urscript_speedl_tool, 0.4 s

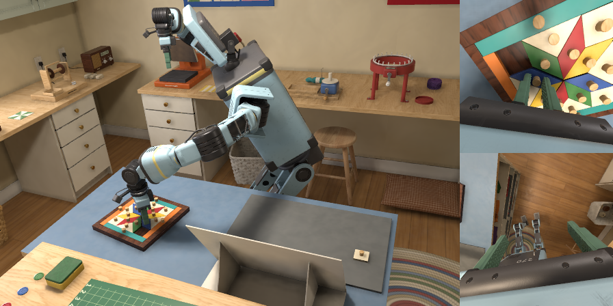R -326 524 1872, 0 100 0, -11 0 99, 110. L -394 933 1235, 0 100 0, -39 0 92, 21. Base. Camera 971, -4 48 88, 100 8 0

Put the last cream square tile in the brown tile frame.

speedl(in_tool([0.000, 0.000, 0.000, 0.00, 0.00, 0.00]), a=5) # right
rq_move(0) # right
speedl(in_tool([-0.085, -0.074, -0.073, 0.00, 0.00, -0.02]), a=5) # left
rq_move(194) # left
set_base([0.000, 0.000, 0.000])
